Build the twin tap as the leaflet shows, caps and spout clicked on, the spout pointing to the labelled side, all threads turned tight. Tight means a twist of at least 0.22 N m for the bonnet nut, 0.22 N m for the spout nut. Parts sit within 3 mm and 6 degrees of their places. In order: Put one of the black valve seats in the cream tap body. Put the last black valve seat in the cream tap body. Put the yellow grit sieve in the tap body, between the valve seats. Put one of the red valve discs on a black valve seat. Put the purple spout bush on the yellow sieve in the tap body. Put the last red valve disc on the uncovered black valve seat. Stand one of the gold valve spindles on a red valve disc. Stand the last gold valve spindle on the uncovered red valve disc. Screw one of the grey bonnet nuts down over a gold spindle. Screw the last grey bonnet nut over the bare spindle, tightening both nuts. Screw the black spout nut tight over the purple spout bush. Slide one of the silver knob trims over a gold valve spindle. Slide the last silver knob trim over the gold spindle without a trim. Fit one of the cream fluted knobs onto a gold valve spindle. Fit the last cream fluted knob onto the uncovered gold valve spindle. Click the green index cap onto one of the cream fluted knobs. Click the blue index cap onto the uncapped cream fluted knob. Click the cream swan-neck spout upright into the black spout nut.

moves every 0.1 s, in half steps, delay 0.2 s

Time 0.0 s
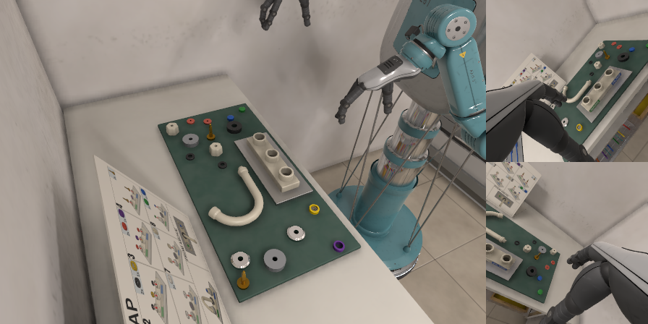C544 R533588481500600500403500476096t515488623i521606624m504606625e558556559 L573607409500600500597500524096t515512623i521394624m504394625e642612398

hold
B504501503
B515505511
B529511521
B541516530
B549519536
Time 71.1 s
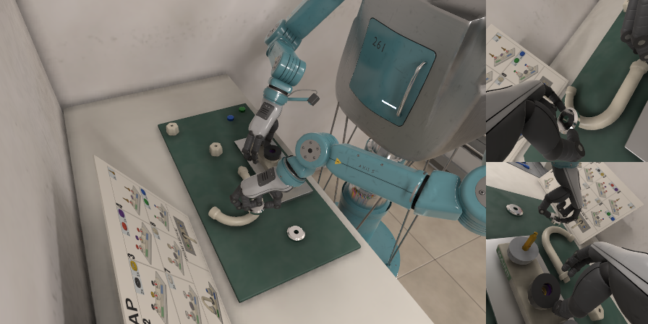C544 R518649421499600500436499423051t509515624i524581626m507581625e536613512 L514653375500600500600500509023t517479607i517428607m506455563e597592334

R506498440500500500500t510505501
R475498447t507509500
R451500471t503511500
R439500498t499511500
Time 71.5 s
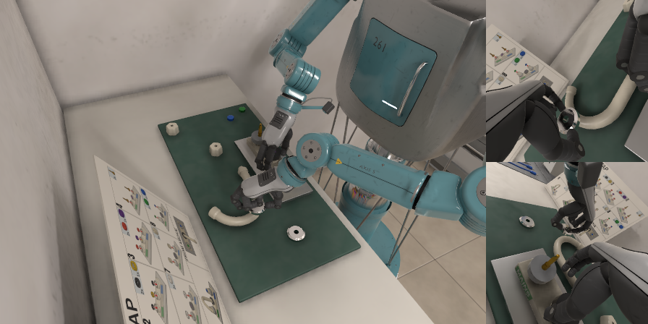C544 R525649411500600500436500423063t517503624i524581626m507581625e539617504 L514653375500600500600500509023t517479607i517428607m506455563e597592334

R443500529t495508500
R457500553t491503500
R491502560t492497500
R522504553t494493501
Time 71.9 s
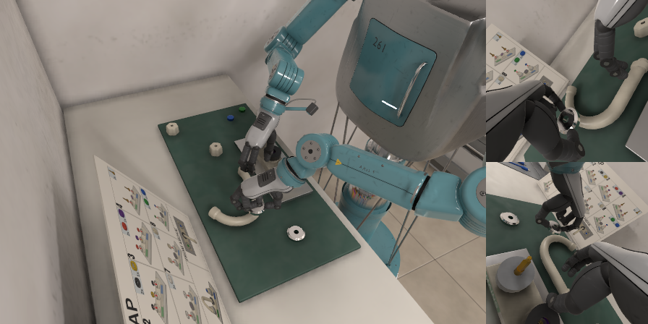C544 R515649412500600500436500423046t521520624i524581626m507581625e536614502 L514653375500600500600500509023t517479607i517428607m506455563e597592334

R548502528t497491501
R559502500t500490501e518512501
R555502469t504492501e514516470
R540500447t509498501e510516447
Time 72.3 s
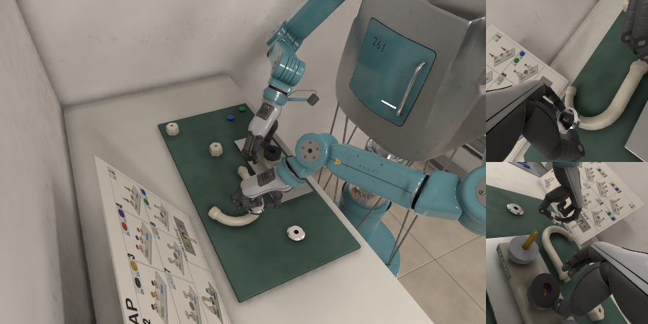C544 R519650421499600500436500423052t507514624i524581626m507581625e537614512 L514653375500600500600500509023t517479607i517428607m506455563e597592334

R507500439t511505501
R476498446t508510501
R451498471t504512500
R439500498t500510500
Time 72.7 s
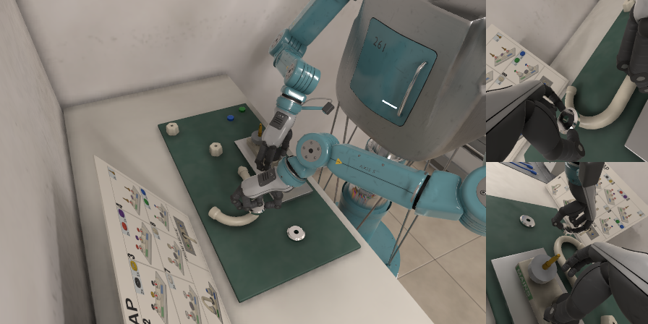C544 R525650411500600500436500423063t517503624i524581626m507581625e539616504 L514653375500600500600500509023t517479607i517428607m506455563e597592334

R442500531t496508499
R457502553t492503500
R491502560t491497500
R524504554t492493500
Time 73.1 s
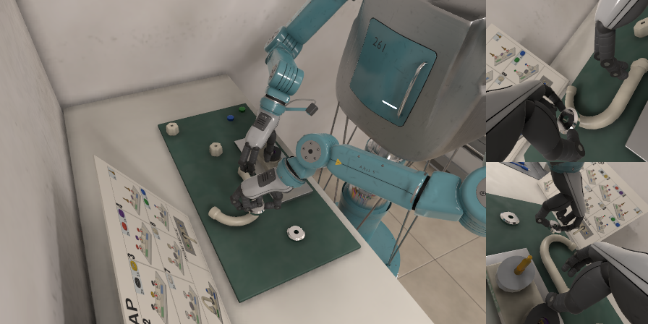C544 R515649412500600500436500423046t522520624i524581626m507581625e536614502 L514653375500600500600500509023t517479607i517428607m506455563e597592334

R548504528t496490500
R559504500t499489501
R555500469t504491501
R540500447t509497501
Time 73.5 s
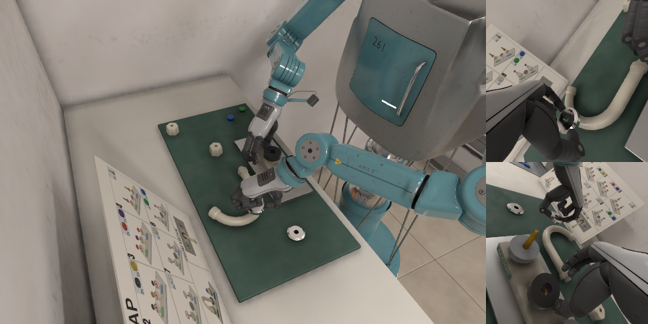C544 R519650421499600500436500423052t507515623i524581626m507581625e538614512 L514653375500600500600500509023t517479607i517428607m506455563e597592334

R507498439t510504501e496506439
R476498446t508509501
R451498471t503511501
R438500500t499511500
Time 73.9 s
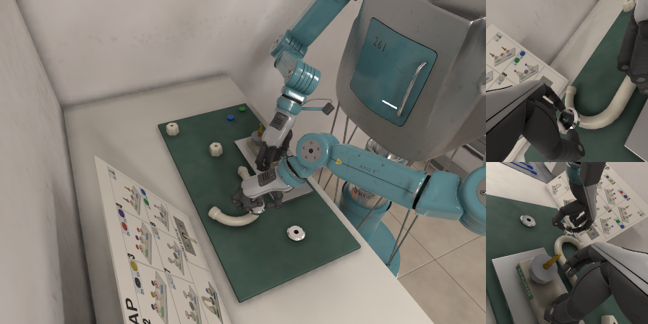C544 R525650411500600500436500423063t517503624i524581626m507581625e540617504 L514653375500600500600500509023t517479607i517428607m506455563e597592334

R442500531t495507500
R456502554
R486504563t486498500
R522504556t490492500
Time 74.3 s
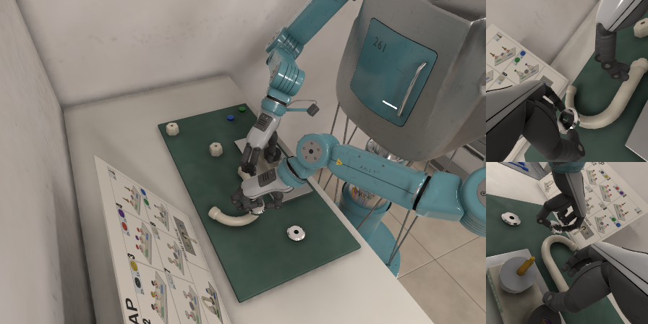C544 R516650410500600499436500423049t527517624i524581626m507581625e536615502 L514653375500600500600500509023t517479607i517428607m506455563e597592334

R549502529t494490500
R561502499t498491500 Lt499495499
R554500468t503493500
R539498446t508497501
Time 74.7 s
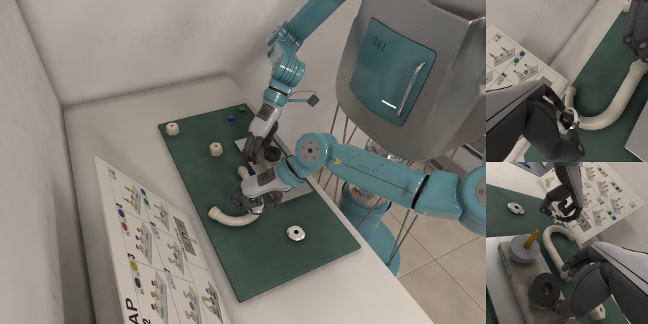C544 R519650421499600500436500423052t507514623i524581626m507581625e538614512 L514653375500600500600500509023t517479607i517428607m506455563e597592334

R507498439t511504501e495506441
R476496443t511510501
R449498470t505512501
R436498499t500512500
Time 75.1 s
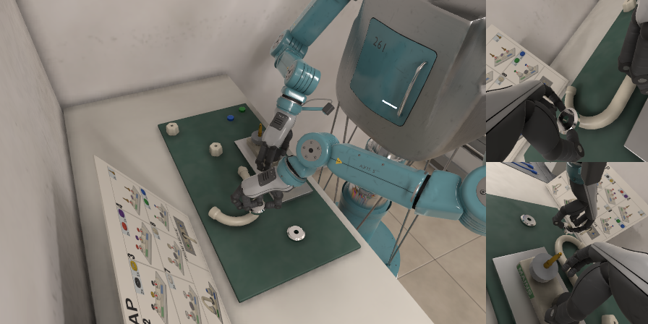C544 R526651411500600500436500423064t516502624i524581626m507581625e540617504 L514653375500600500600500509023t516479607i517428608m506455563e597592334

R442498531t496509500
R458502554t492503500
R491504560t492497500
R522504553t494493500
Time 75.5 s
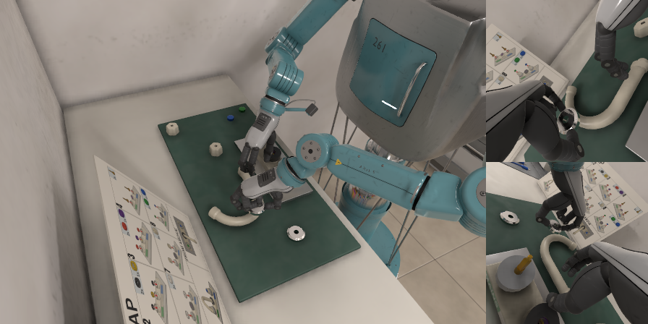C544 R515650412500600500436500423045t521521624i524581626m507581625e536615502 L514653375500600500600500509023t516479607i517428608m506455563e597592334

R548502528t497491500
R558500504t500490501
R552498499t505491501
R536498505t509496501
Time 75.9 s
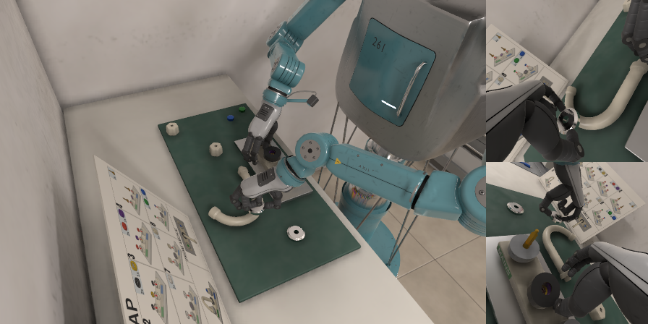C544 R519650421499600500436500423051t507515623i524581626m507581625e538614512 L514653375500600500600500509023t516479607i517428608m506455563e597592334

R517498508t507500500
Rt502502500
Rt500503500
hold
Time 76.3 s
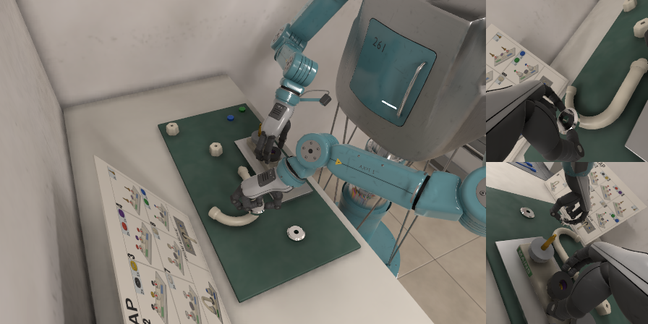C544 R526650422500600500436500423057t516509624i524581626m507581625e541616513 L514653375500600500600500509023t516479607i517428608m506455563e597592334

hold
Rt500501500
R500502500
R499504499
R499504499500488500500
R500502500500464500500
R500500500500448500500t500505500i500495500m500495500e457462526
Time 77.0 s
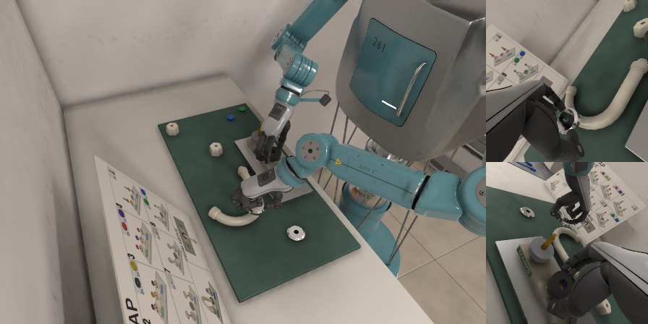C544 R526651422500600500436500423054t515512624i524581626m507581625e541616513 L514653375500600500600500509023t516479607i517428608m506455563e597592334

R500500500501442499500
R500500500500454497500t500505500i500495500m500495500
R500500500499478499500t500504500i500494500m500495500
Rt500499500i500494500m500495500
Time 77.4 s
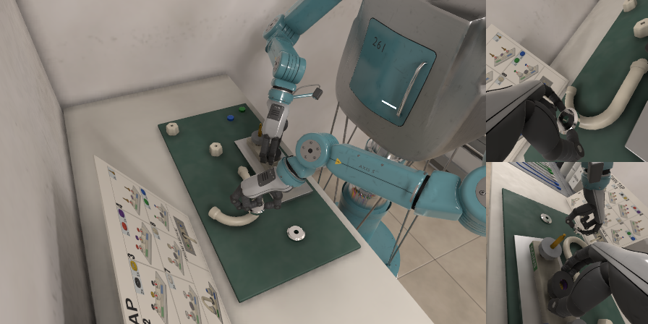C544 R526651422499600500465500406048t515515624i524578626m507578625e534610517 L514653375500600500600500509023t516479607i517428608m506455563e597592334

Ri500497500m500495500
Rt500506499i499497499m500498499
Rt501517497i499493498m499495498
R501500501500520500500t502526494i499488497m499490496
R501500501500556500500t502526494i499486497m499488496
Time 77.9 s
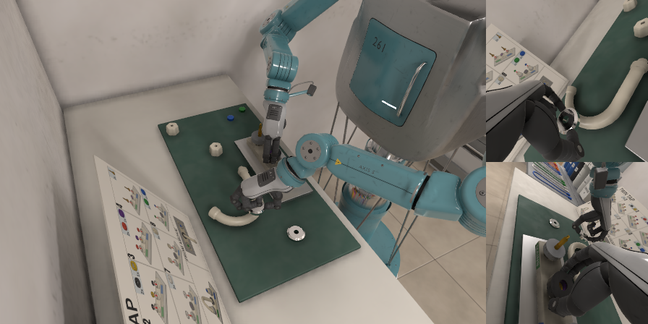C544 R526651422500600500474500403043t515515624i524574626m507574626e532608518 L514653375500600500600500509023t516479607i517428608m506455563e597592334

R500500500500584500500t503526494i498485497m500486496
R499498499500596500500t506525494
R499498501501576501500t510525494
R501498501501538501500t512526494 Lt501494499
